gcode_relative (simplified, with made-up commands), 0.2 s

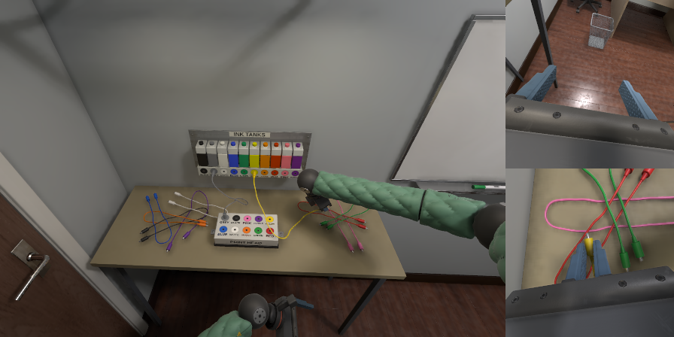R 822 -267 892, 18 -45 -87, -93 -37 0, 13. L 404 -169 812, 0 -86 -50, -100 0 0, 100. Base. Camera 147 1 1672, 76 3 -65, 4 -100 0

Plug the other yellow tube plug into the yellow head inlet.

T1 G91 G1 X-3.6 Y15.9 Z34.2 A7.0 B2.5 C-3.8 S0.0
